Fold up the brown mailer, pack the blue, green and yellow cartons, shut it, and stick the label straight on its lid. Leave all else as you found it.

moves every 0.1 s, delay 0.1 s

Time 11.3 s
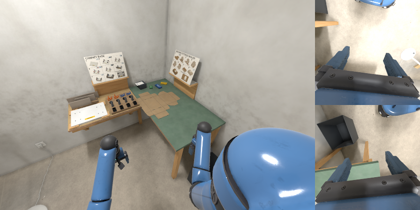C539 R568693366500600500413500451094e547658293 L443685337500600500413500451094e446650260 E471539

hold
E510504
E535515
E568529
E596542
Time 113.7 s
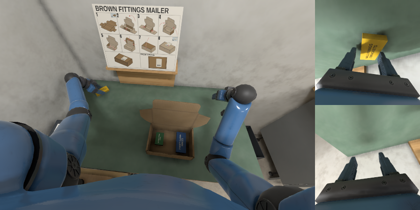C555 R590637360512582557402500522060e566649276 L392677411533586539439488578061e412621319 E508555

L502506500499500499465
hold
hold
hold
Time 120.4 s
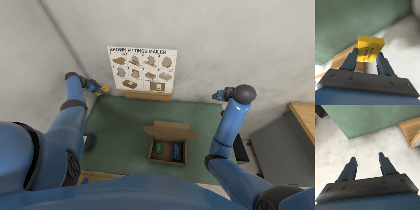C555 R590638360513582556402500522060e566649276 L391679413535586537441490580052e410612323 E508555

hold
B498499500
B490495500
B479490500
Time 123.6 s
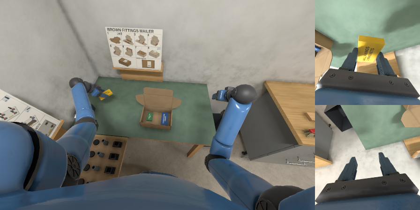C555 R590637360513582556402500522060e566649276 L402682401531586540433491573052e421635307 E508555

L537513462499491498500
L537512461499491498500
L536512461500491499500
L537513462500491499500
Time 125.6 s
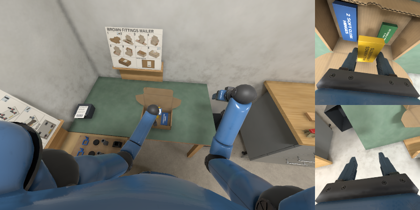C555 R590638360513582556402500522060e566649275 L499706379506587550401500513052e460653278 E508555

hold
hold
hold
L500503500
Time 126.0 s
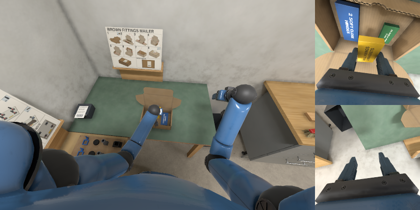C555 R590637360513582556402500522060e567649276 L499706379506587550401500513052e460653278 E508555

L500521500
L500539499
L500543499
L501538499
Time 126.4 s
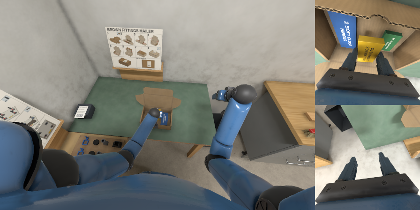C555 R590638360513582556402500522060e566649276 L499720379506587550401500513052e461652280 E508555

L500526499
L500514499500501500510
L500505499500500500507
hold
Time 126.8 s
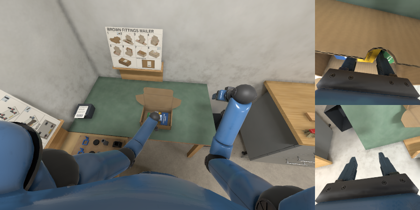C555 R590637360513582556402500522060e566649276 L499728379506586550401500513052e462652282 E508555

hold
hold
hold
hold
L500501499
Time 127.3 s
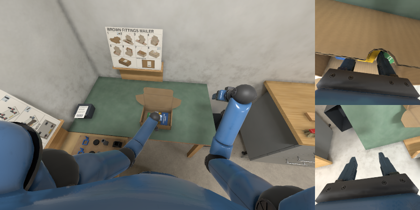C555 R590638360513582556402500522060e566649276 L499728379506587550401500513059e462652282 E508555

hold
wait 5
R487512509500487501497 L500476499
R473524517501474501500 L500453500
R468528519501469501500 L498447500499501500500
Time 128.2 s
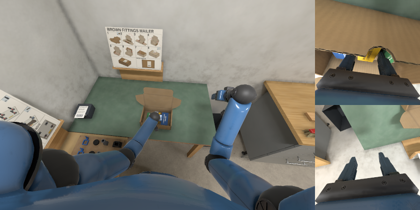C555 R586641363504582557400499509060e566649274 L499721379507586550401500513059e460653279 E508555

R468528519501469502500 L496451501498503501497
R469528519501469502496 L491454503495513503500
R469529518501469502494 L485457505491523505500
R469529518501469502500 L478460507488527506500
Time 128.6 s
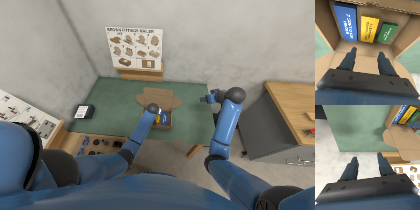C555 R572654371476581553407497462051e566649276 L496700380510589544404498527056e459652282 E508555

R469528518501469502500 L472463509488528507496
R470527518501469501500 L469465509488528507500
R471527518501469501495 L468467510489528506500
R473526520501469502500 L467470511493528502500
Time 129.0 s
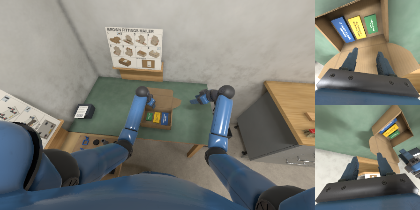C555 R559667379452580537435496424046e567644286 L484684383515596522423497564052e457646297 E508555

R478524521501471502500 L466474512497528497496
R484518519501475501500 L467482512500525495500
R489511515501478500500 L471490511501521494500
R493508513501480500500 L473493510500519494500
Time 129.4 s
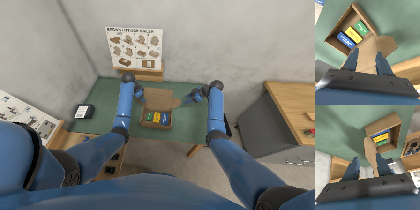C555 R550676387439578514472495404046e569630302 L470674388526596511455502589048e450641306 E508555

R496504508501487501497 L471496515500522494500
R499500502500496500497 L468500522501526493496
R501500500500500499497 L478504523501525493500
R500500500500500500497 L493507520501522494500
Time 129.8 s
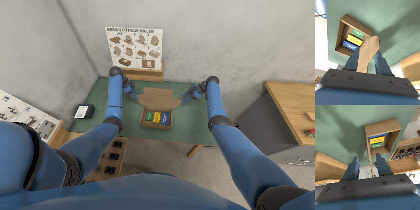C555 R549678390437578505487496401046e569623309 L457674396538593499489505599044e442630320 E508555

R500500499500500500497 L501508517501520494500
L502505510501512497500
L502501503501504499500
L501500499
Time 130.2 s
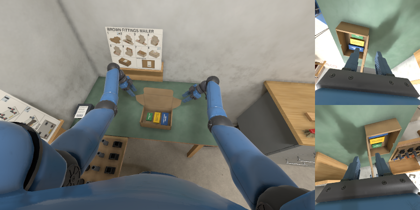C555 R549678390437578505487496401043e569623309 L457677402543590490513504599044e440619328 E508555

hold
R500499500
hold
hold
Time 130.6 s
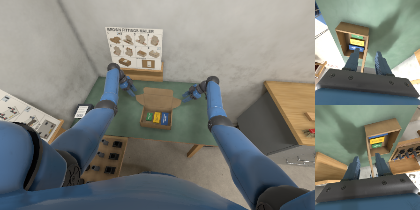C555 R549678390437578505487496401043e569623310 L457676402543590491513504599044e440620328 E508555

hold
hold
hold
hold
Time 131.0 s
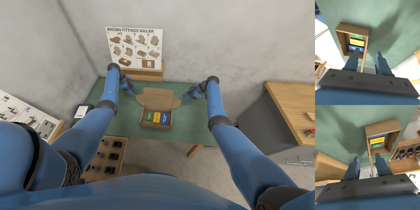C555 R549678390437578505487496401043e569623309 L457677402543590491513504599044e440620328 E508555

R500499499
R500499498
hold
R500500499
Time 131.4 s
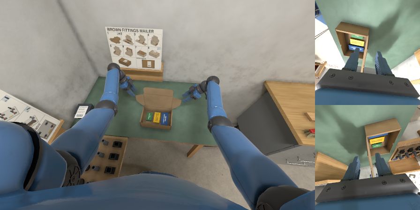C555 R549678390437578505487496401043e569624309 L457677402543590491513504599044e440620328 E508555

hold
hold
R493509499500500500491 L505510498500500500490
R485518499500501500481 L511521496500500501480
R483521499 L513525496
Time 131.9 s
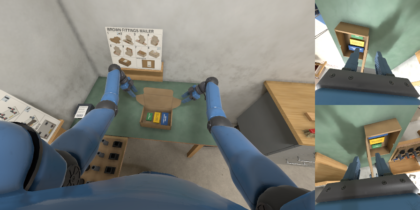C555 R545682389437578505486496401043e568624309 L459681401543590490513504599042e442621328 E508555

R485519499501501500460 L512523497500501500460
R491512500501500500464 L507514498500501500473
R497504499 L502504499
hold
